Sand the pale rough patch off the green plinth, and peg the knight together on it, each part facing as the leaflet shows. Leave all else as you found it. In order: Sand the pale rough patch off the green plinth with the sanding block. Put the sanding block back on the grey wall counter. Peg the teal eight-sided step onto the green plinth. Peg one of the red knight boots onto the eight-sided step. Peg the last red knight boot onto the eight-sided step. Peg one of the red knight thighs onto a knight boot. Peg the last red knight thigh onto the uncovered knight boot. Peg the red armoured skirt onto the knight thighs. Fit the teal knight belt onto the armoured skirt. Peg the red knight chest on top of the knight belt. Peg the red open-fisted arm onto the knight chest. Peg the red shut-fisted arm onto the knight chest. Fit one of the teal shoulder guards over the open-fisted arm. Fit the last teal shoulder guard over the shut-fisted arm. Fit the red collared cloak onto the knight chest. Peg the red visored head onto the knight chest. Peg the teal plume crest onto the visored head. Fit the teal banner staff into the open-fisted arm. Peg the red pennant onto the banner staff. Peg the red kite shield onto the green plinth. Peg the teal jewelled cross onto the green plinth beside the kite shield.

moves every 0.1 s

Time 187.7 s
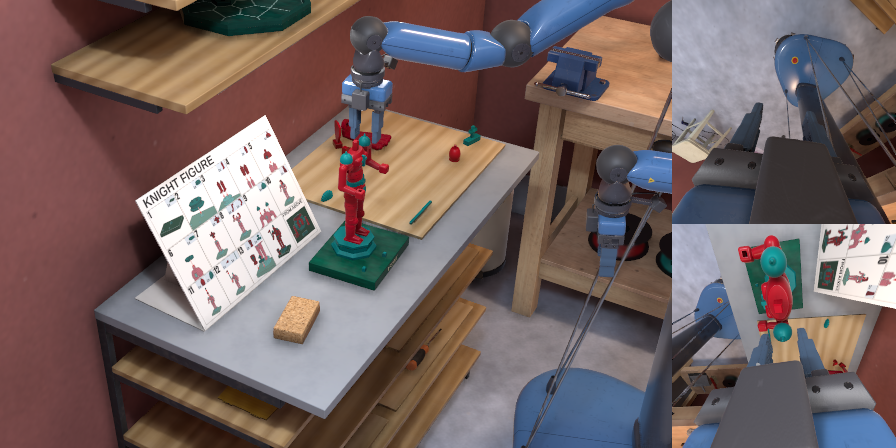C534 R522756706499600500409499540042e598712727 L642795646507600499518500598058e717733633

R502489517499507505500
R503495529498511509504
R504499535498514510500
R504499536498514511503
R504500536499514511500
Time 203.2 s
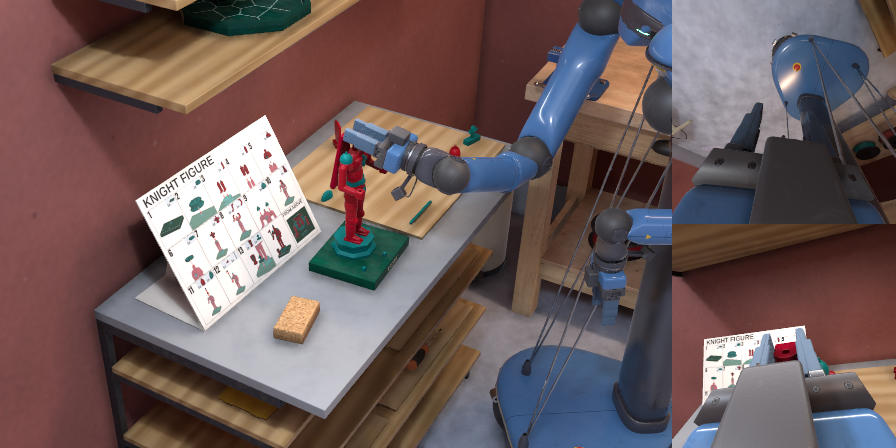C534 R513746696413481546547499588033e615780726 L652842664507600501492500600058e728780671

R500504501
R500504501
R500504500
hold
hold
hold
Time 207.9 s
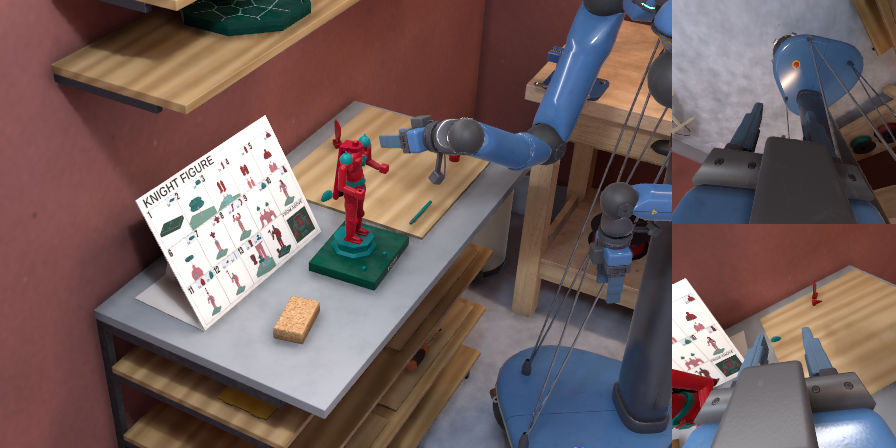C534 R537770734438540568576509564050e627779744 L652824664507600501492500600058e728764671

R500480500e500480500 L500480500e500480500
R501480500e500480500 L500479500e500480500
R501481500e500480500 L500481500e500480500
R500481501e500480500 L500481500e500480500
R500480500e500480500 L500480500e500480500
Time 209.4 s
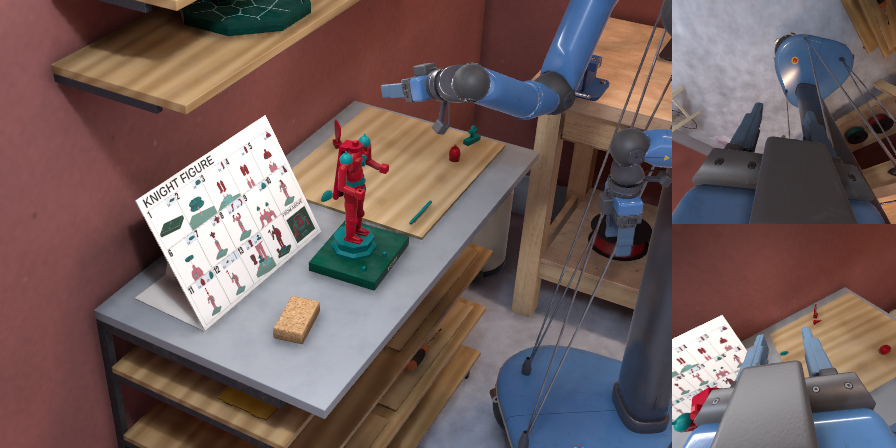C534 R537742734438540568576509564050e627749745 L652795664507600501492500600058e728734671

R500499500
hold
hold
R501500501
R505506506497502499500
R509513514493504497500
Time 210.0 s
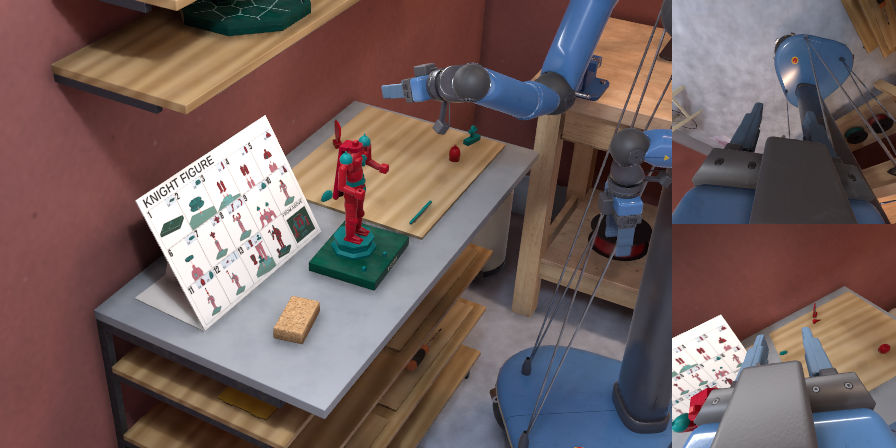C534 R538743735439542568577510563050e628750745 L652795664507600501492500600058e728734671

R514522522490506496500
R519529528487508495500
R521532531485508494500
R522533531485509494500
R522533531485509494500
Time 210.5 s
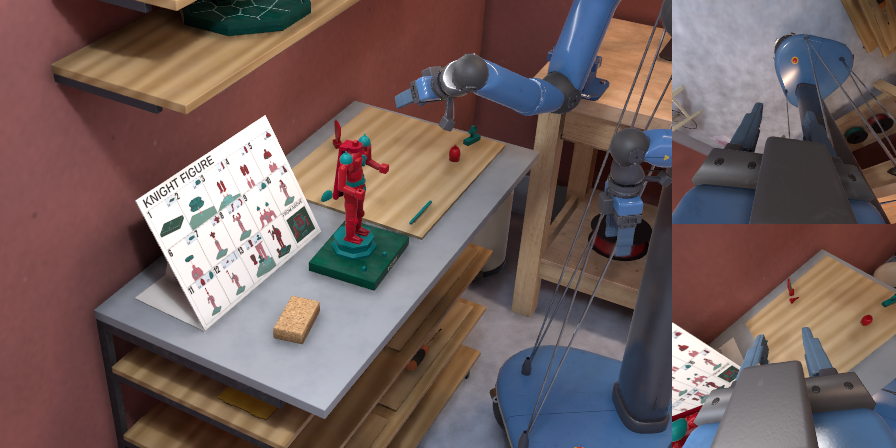C534 R548759750454563562586516548050e635754756 L652795664507600501492500600058e728734671

R522532531485509494500
R522532530485509493500
R522533530485509493500
R522532530485509494500
R522531530485509494500
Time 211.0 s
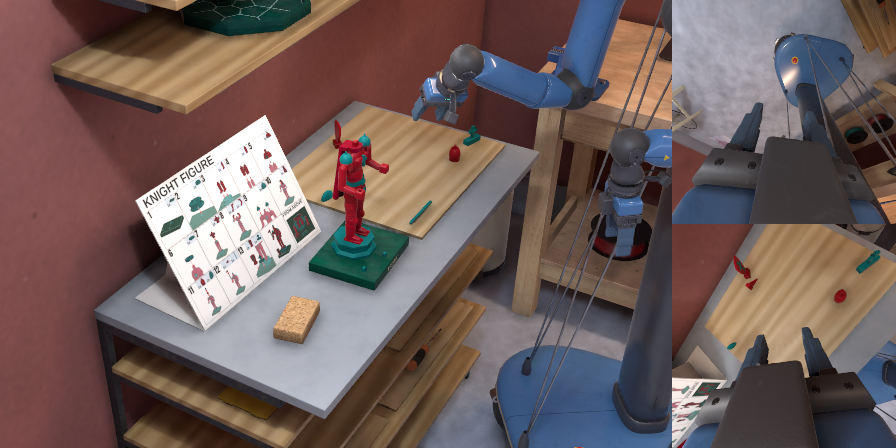C534 R561777768472584546595516527050e646758768 L652795664507600501492500600058e728734671

R522531530485509494500
R521531529485509494500
R521531528485509494500
R522531529485509494500
R521531529485509494500
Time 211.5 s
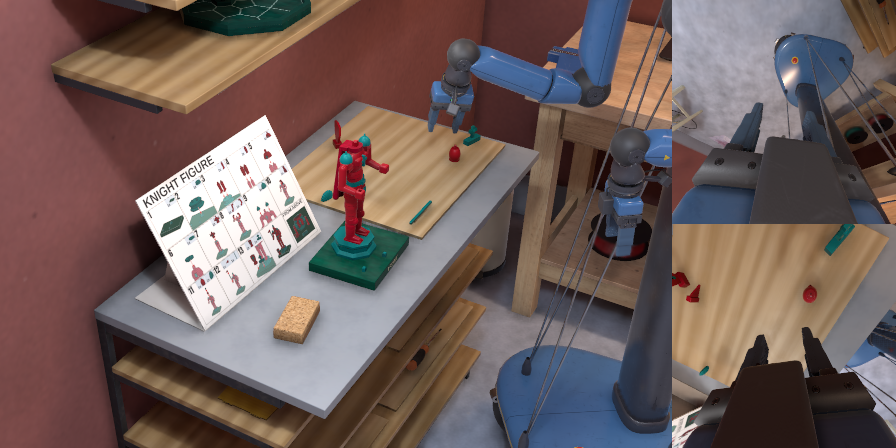C534 R574797786491598519600509504050e658759772 L652795664507600501492500600058e728734671

R521531528486509494500
R519528525487508495500
R515524520489506496500
R509519513494504497500
R505514507497502498500
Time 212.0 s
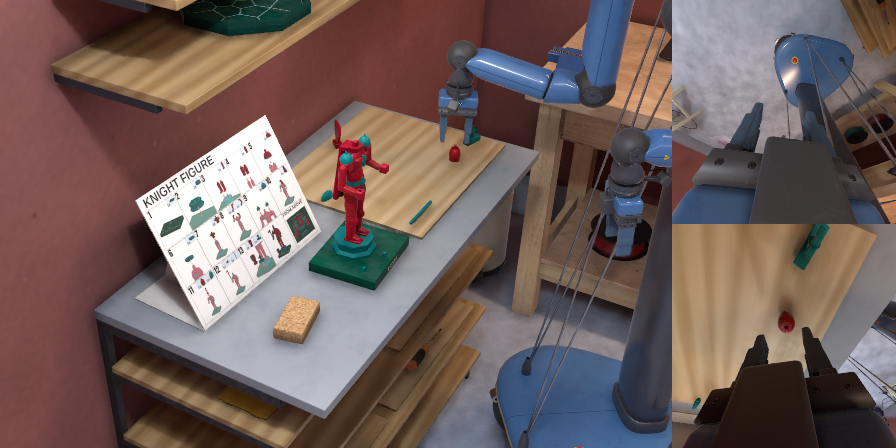C534 R582810796500600501600501492050e658759772 L652795664507600501492500600058e728734671

R502508503
hold
hold
hold
R501507500501502501500
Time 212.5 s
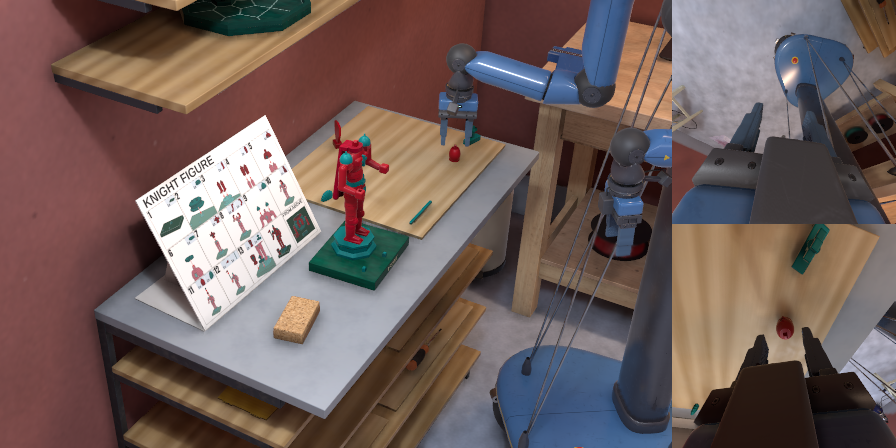C534 R582812797500600500600500491050e658759772 L652795664507600501492500600058e728734671

R502515501501503501500
R502519501500502500500
R501520500
R500517500
R500512500
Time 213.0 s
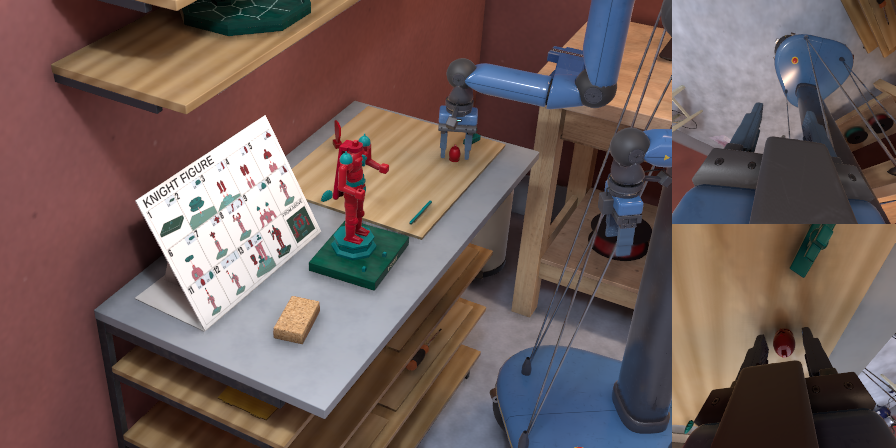C534 R583823797500600500599500488050e659759772 L652795664507600501492500600058e728734671

R500506500
hold
hold
R500499500500500500460
R500499500500500500460
R500500500500500500460
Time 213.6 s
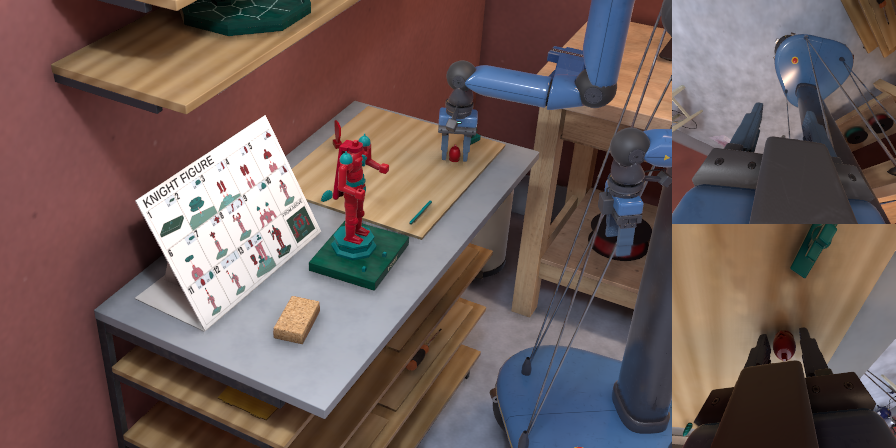C534 R583823797500600500599500488036e659759772 L652795664507600501492500600058e728734671

R500500500500500500460
R500500500500500500470
hold
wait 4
R500489500
R499479498500499500500
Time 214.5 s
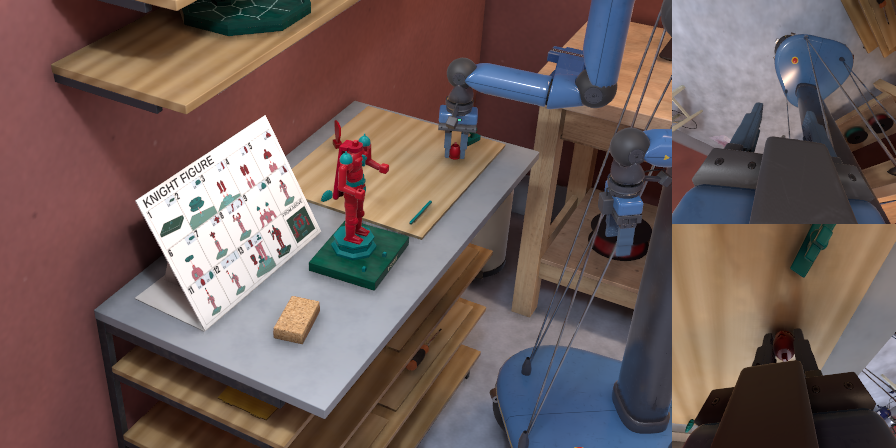C534 R583820797499600500599501488028e659759772 L652795664507600501492500600058e728734671

R494481485498493501500
R488487472496487502500
R484491465495484503500
R483493463494483503500
R484494463494482503500
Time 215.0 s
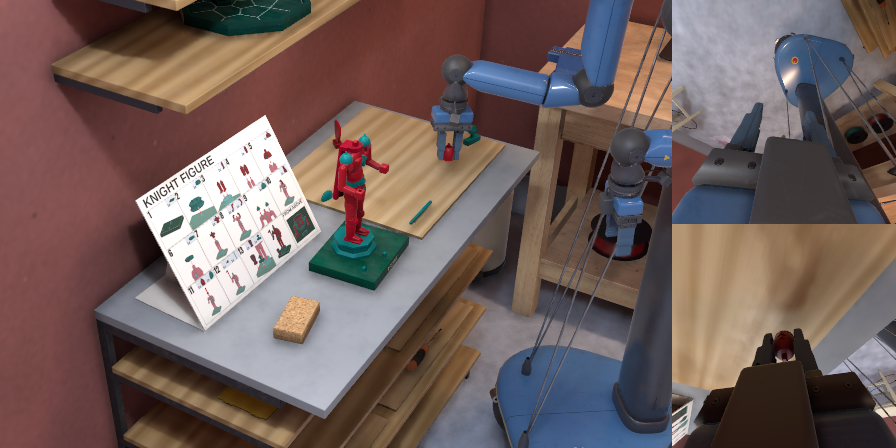C534 R576814780496600492599505515028e657759772 L652795664507600501492500600058e728734671

R484494464494482503500
R485494464494483504500
R485494464494483504500
R487494464494483503500
R488493465494483503500
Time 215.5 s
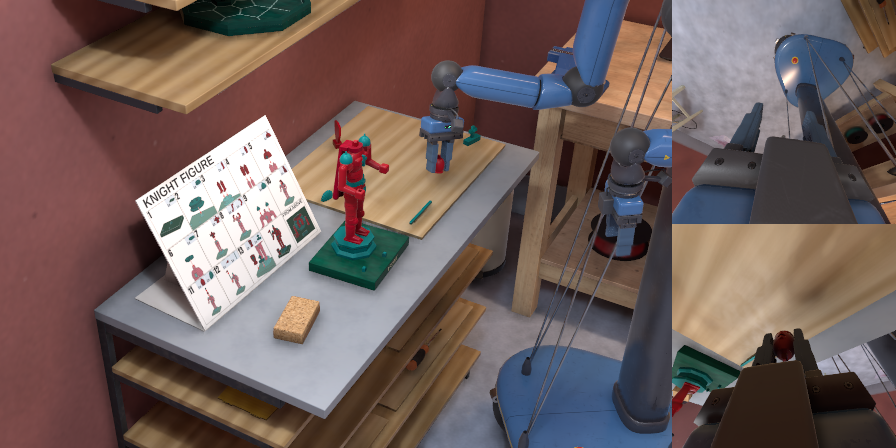C534 R568811760495598480588514546028e651759772 L652795664507600501492500600058e728734671

R489493465494482503500
R490493465495482503500
R492492465495483503500
R493492465495483504500
R495492466496482504500
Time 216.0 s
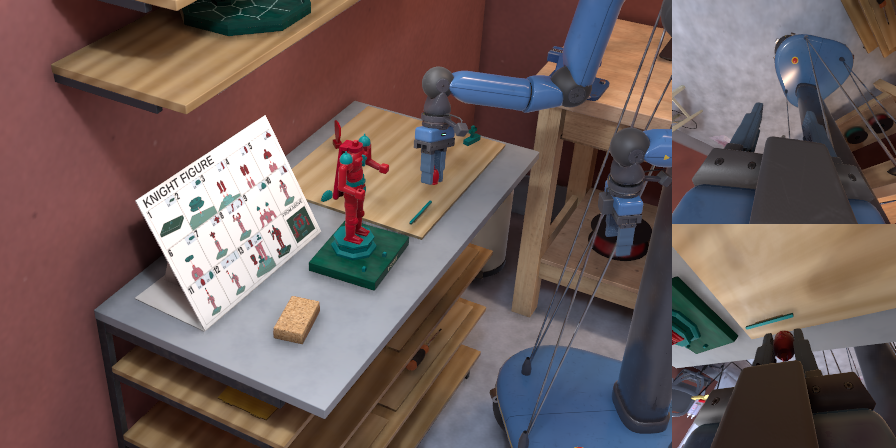C534 R563807741497595469566525571028e644758771 L652795664507600501492500600058e728734671

R496491466496482504500
R497491467496483504500
R497491467496483504500
R499491468496482503500
R499491469496482503500
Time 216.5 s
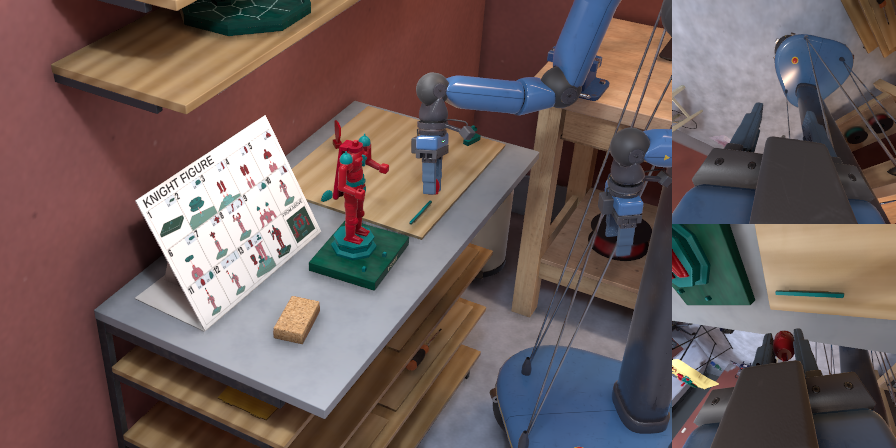C534 R561802722503593463536534587028e637756767 L652795664507600501492500600058e728734671

R499491470496483504500
R500491470496483504500
R501490471496482504500
R501490472496482504500
R500490473497483505500
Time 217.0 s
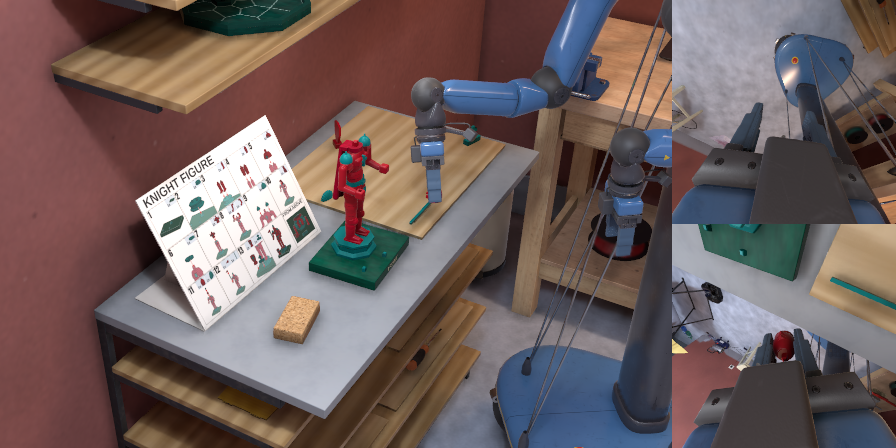C534 R561797706509590458502542591028e630754761 L652795664507600501492500600058e728734671

R500490474497483506500
R501490475497483506500
R502490475497483505500
R501489476497483505500
R501490478497483505500
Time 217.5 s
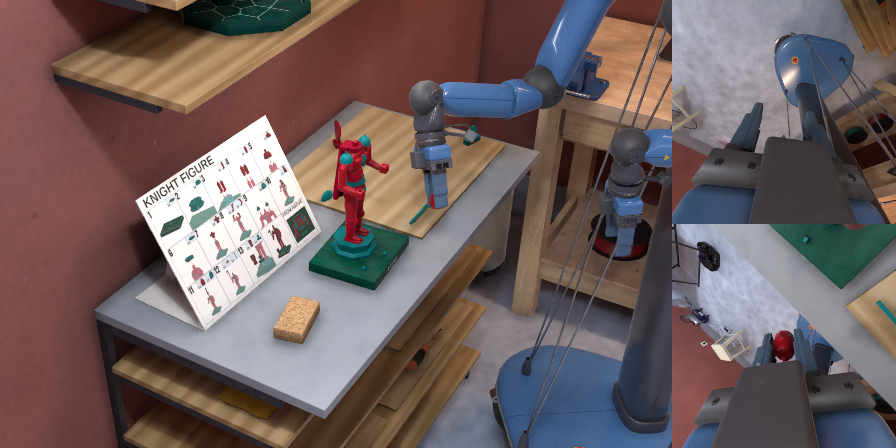C534 R562791692513589457468545583028e624751755 L652795664507600501492500600058e728734671

R501490480497483505500
R500489480497483506500
R499489481497483506500
R499490482497483506500
R498490483498483507500
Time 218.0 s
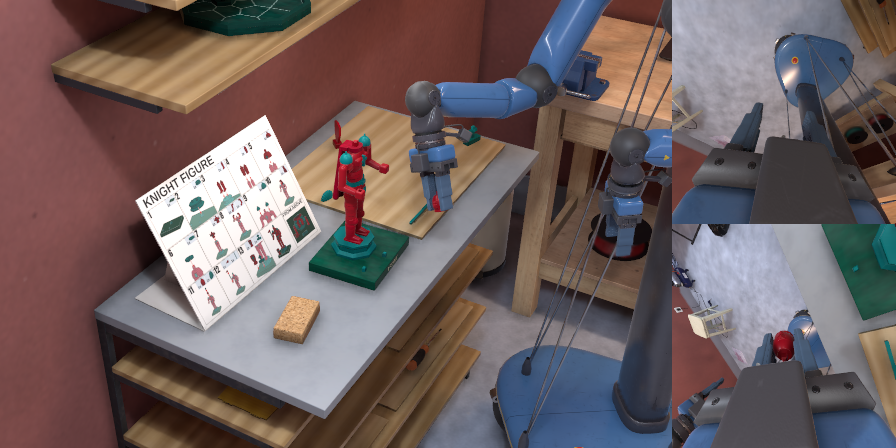C534 R562786681518589457437544565028e618747749 L652795664507600501492500600058e728734671

R497490485498483507500
R496489486498483507500
R496489487498483507500
R496489488499483507500
R495489489499484507500
